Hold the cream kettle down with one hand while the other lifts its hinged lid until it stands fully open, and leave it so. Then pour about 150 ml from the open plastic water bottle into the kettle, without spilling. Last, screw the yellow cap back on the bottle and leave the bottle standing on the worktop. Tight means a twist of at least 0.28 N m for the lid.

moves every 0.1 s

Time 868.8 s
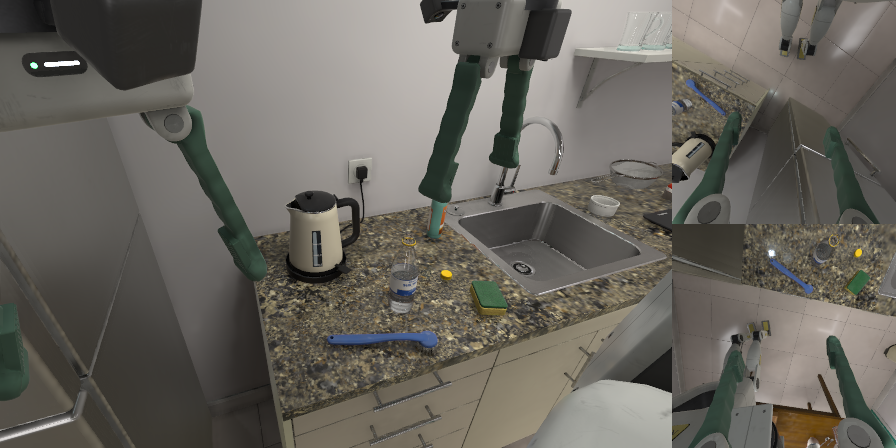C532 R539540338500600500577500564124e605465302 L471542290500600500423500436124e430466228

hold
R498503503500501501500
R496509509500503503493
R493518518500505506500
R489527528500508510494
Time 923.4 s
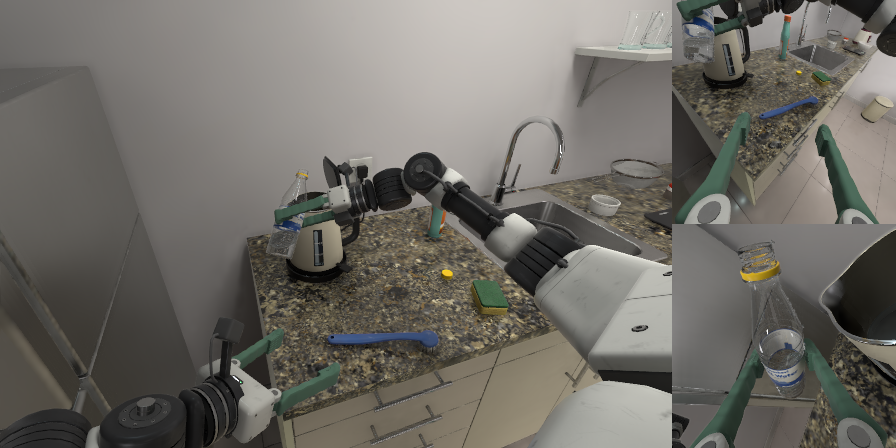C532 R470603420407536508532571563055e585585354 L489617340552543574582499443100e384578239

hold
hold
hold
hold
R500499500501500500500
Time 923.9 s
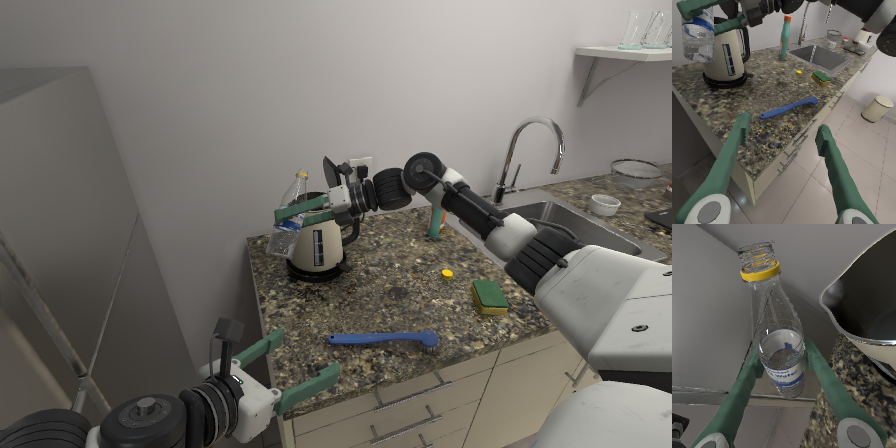C532 R470603420407536508532571563055e585585354 L489617340552543574582499443100e384578239

hold
hold
hold
hold
hold
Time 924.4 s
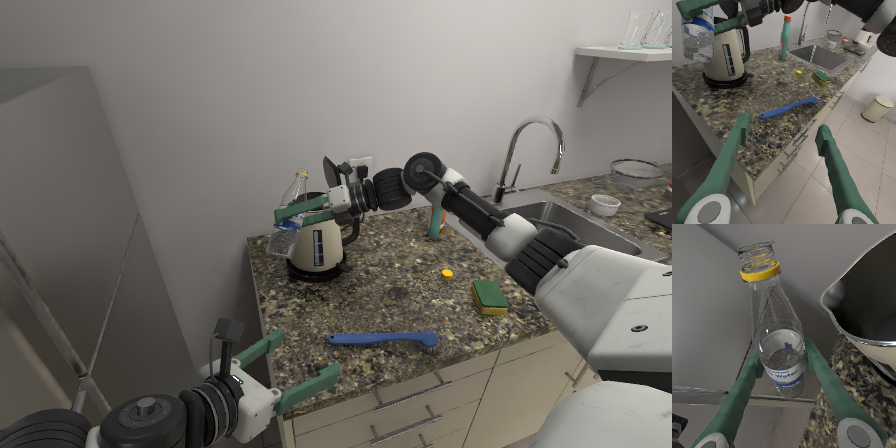C532 R470603420407535508532570563055e585585354 L489617340552543574582499443100e384578239

R501502495501498501500 L498506506
R503504490503495501500 L496514512
R506506483506491502500 L494523520501500500500
R508508477509488502500 L492528526
R508510474510487502500 L493525522
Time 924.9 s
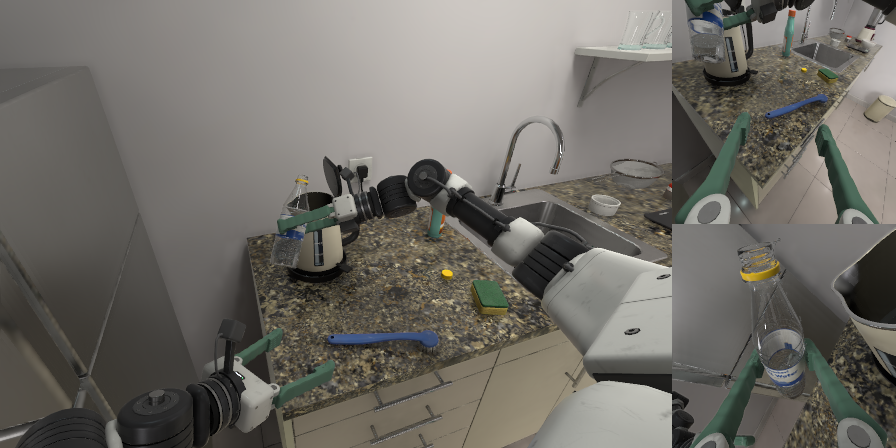C532 R472606413406533499522565573055e589586353 L486626348552542574582500442100e388582240

R508510472511486503500e512496497 L495517514
R509510471511485503500e511494499 L497508507
R510509471511485502500e507495500 L499501502
R509511471510485502500e505496500
R509510472510485502500
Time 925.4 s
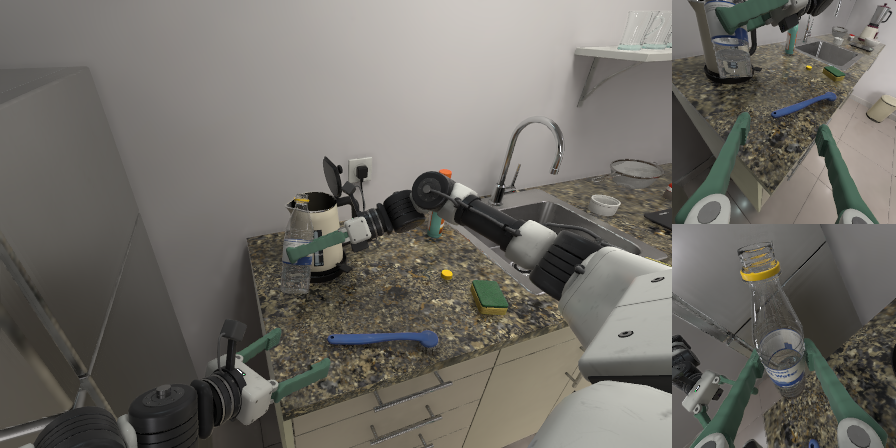C532 R477611397407531480497548588055e594584352 L485631352552542574582500442100e390584241

R509511472511485502500
R509509472511486502500
R509510472510486502500
R510510472510485502500
R510510472511485502500
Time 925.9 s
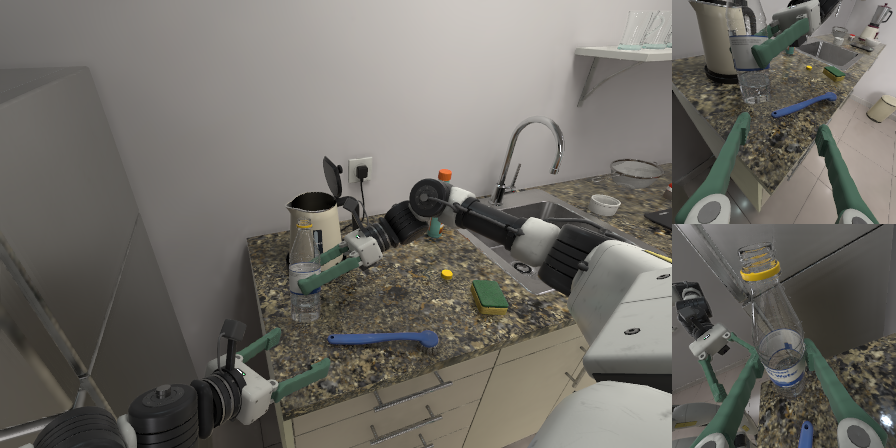C532 R482617382414533462470528591055e596581353 L485631352552542574582500443100e390584241

R509511472511485502500
R509511472511485503500
R510511472510485502500
R510511473510486502500
R509512475510487502500
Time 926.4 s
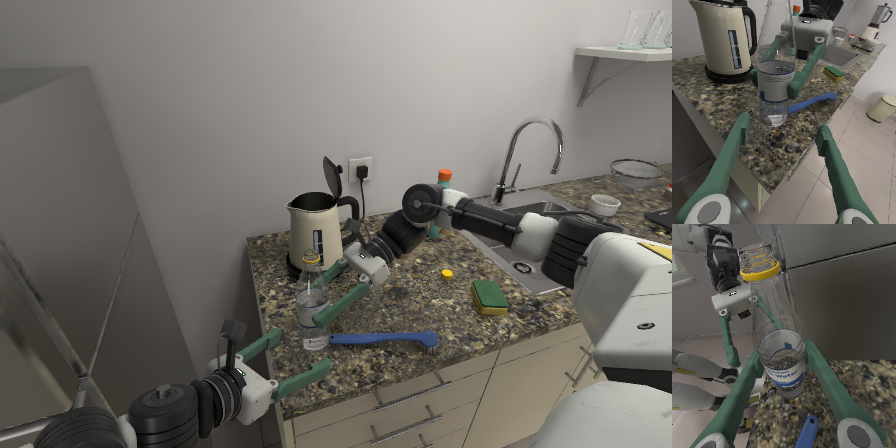C532 R488624366425539447445507583055e596577354 L485631352552542574582500443100e390584241

R507516481507490501500
R504520488504493500500
R502522494502496500500
R500521498
R500518499
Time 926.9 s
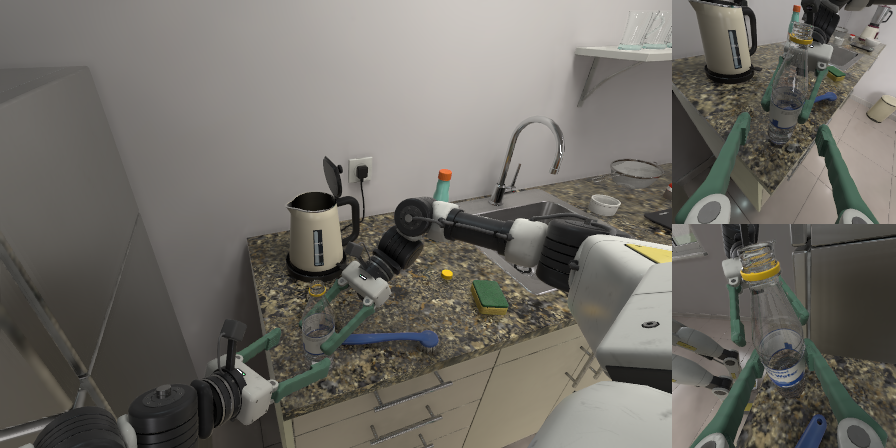C532 R490634360431542441436500576055e594579354 L485631352552542574582500443100e390584241

R500513500
R500508500
R500504500
R500502500
hold
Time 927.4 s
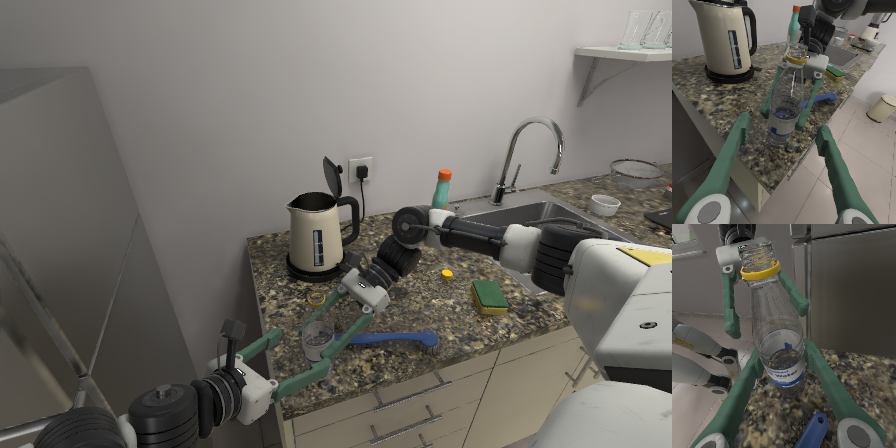C532 R490638360431542441436500576055e592581354 L485631352552542574582500443100e390584242

hold
R500500500
hold
L500500500
hold
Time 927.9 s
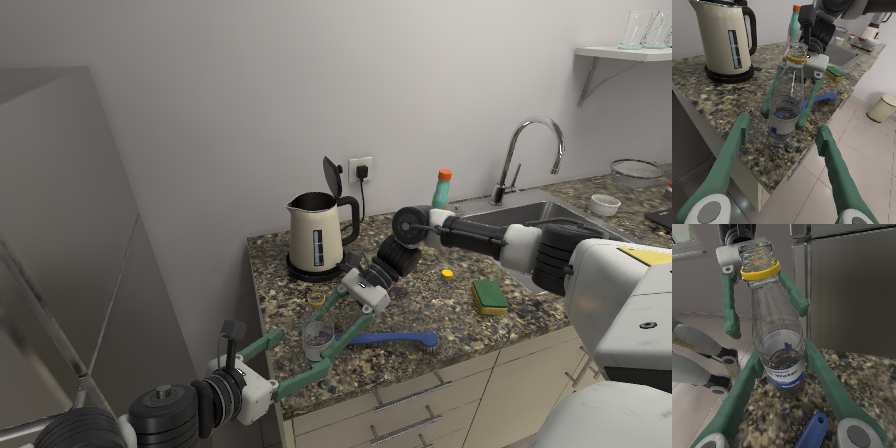C532 R490638360431542441436500577055e592580354 L485631352552542574582500443100e390584241

hold
hold
hold
hold
R500500500500500500535
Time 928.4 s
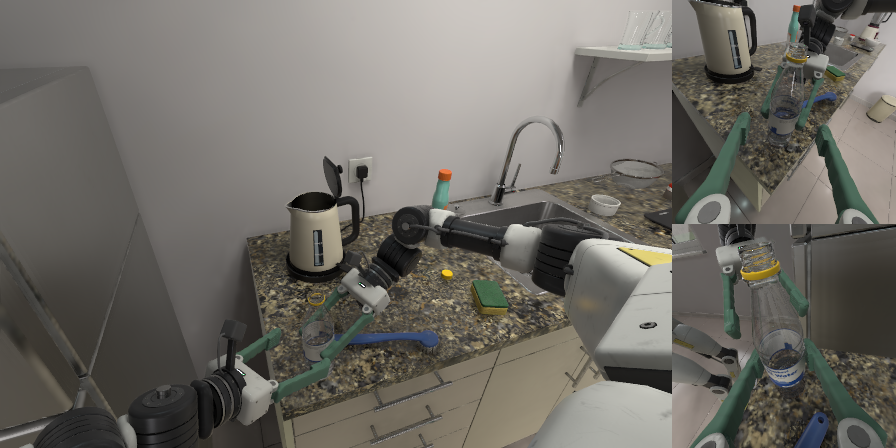C532 R490638360431542442436500577055e592580354 L485631352552542574582500443100e390584241

hold
hold
hold
hold
hold
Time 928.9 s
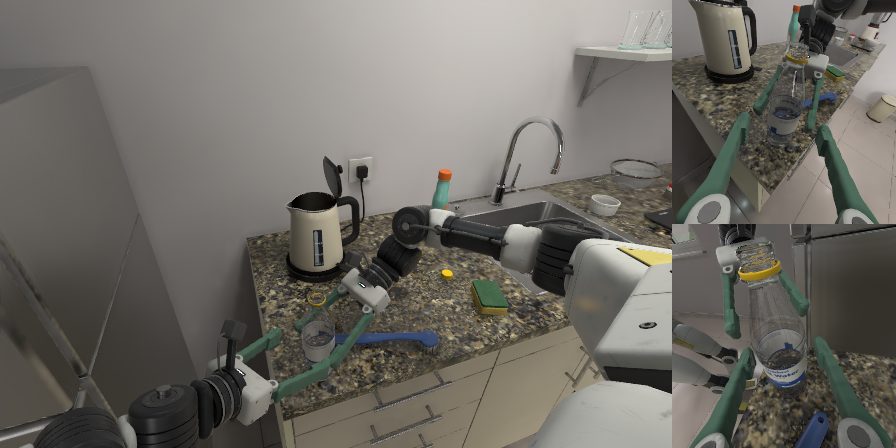C532 R490638360431542442436500577090e592580354 L485631352552542574582500443100e390584241

R501499501
R505496505
R512492510
R521484517501500500500e506481505
R527480522502499500500e507469508
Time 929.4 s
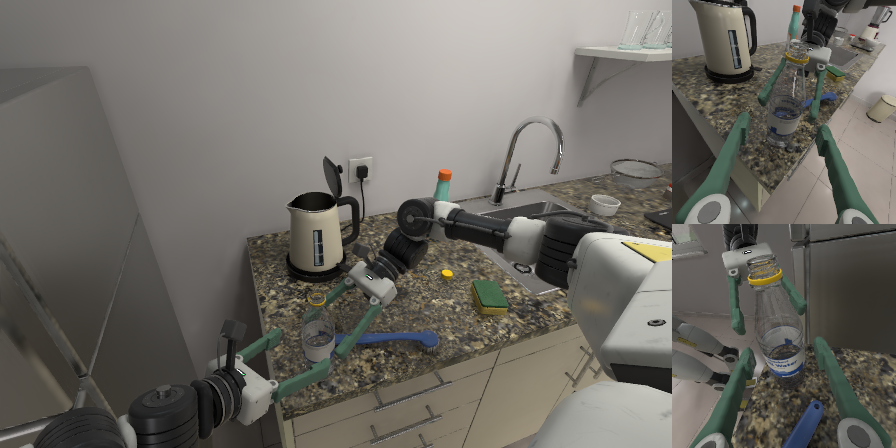C532 R495635365431542442436500577090e594576355 L485631352552542574582500443100e390584241

R527482522505497500500e503466510
R524489521508495499496e497468510
R521496519512493498500e494469509
R519502516515491498495e494471507
R518503515516491498500e496473507
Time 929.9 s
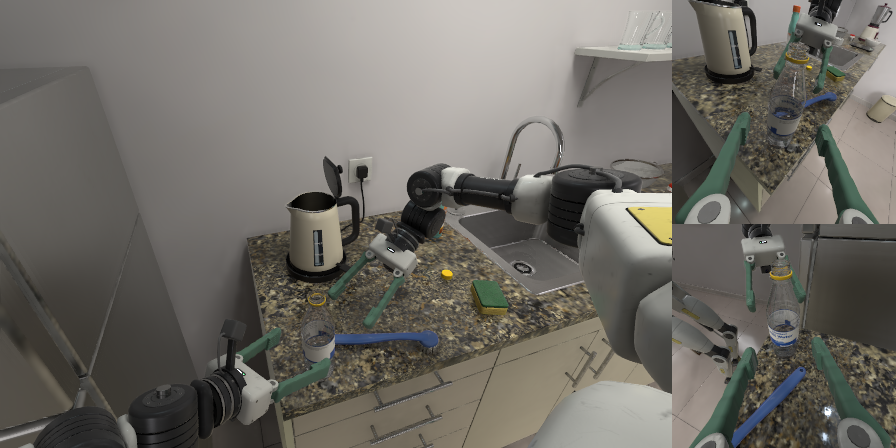C532 R508630376437554444428487568083e594559360 L485631352552542574582500443100e390584241

R518504515515491497500e496478504
R519504516516491497500e498482503
R518504516516491498495e502482501
R518503516516491498500
R519504516516491497497
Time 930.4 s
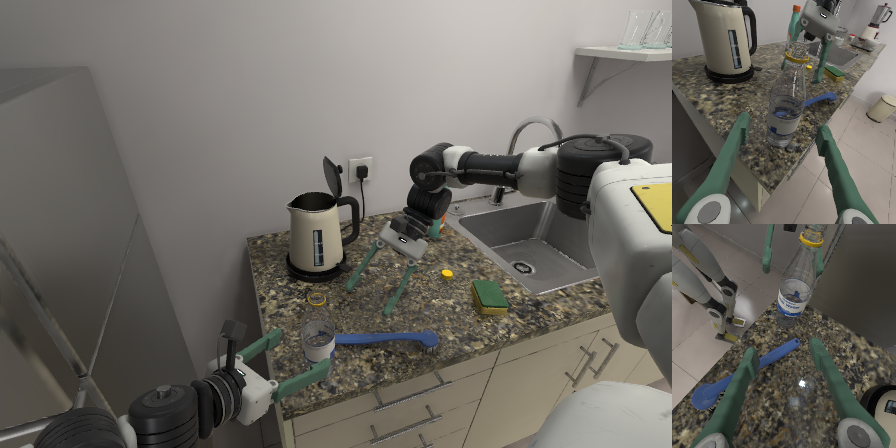C532 R518632385448572453417472549078e594548361 L485631352552542574582500443100e390584241

R518502516516491498500
R518503516515490498500
R518503516515491498500
R518503517516491498495
R519503517516491498500
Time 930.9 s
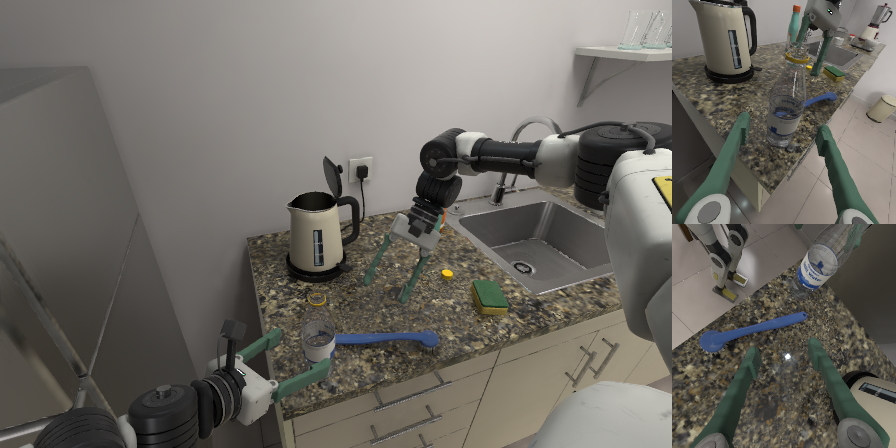C532 R529633394458585469410464523070e599544359 L485631352552542574582500443100e390584241

R519503518515491497497
R523503520513489497500
R526504522511487496496
R530505526509486495500
R533505528508485493497e481491506
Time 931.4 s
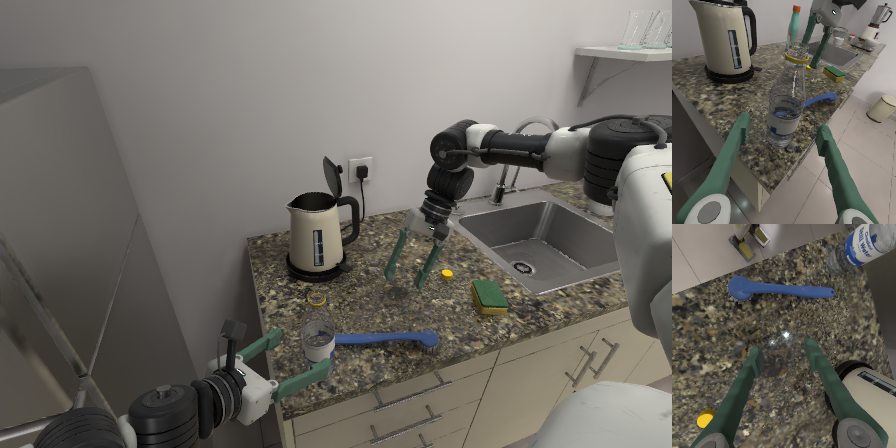C532 R542635406469593481406467493063e599541359 L485631352552542574582500443100e390584241

R535505528508485493500e480491509
R534505528508485493496e479494508
R534505528507484493500e476497506
R535505529507484493497
R535506529508485493500
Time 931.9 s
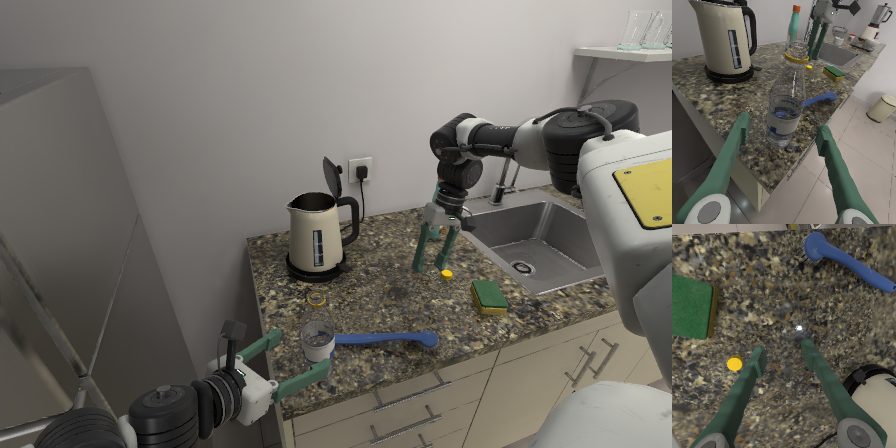C532 R562638422486598488409482462053e586539363 L485631352552542574582500443100e390584241

R534505529508485493496
R533505528507485493500
R530505526507486493500
R522503519506490495500
R515502512504494497500e494508502
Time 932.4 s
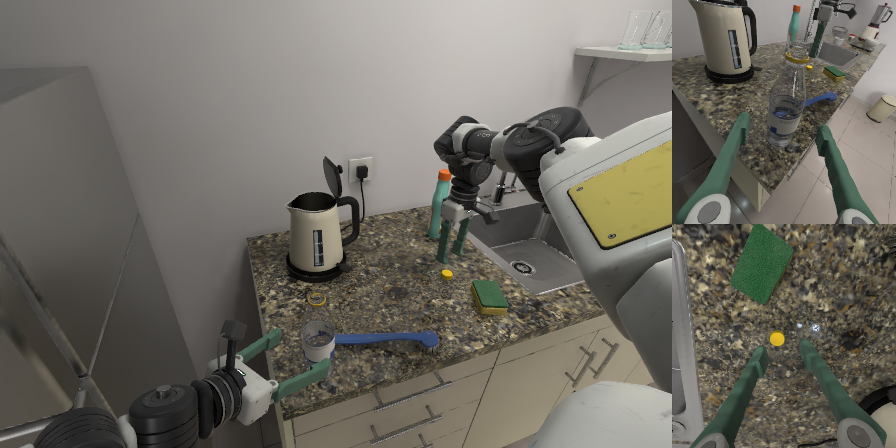C532 R578640435498600498421497438049e578543365 L485631352552542574582500443100e391584241

R507501506502497498500e494507502
R501501502e497503502
hold
R500499501500500500500
hold
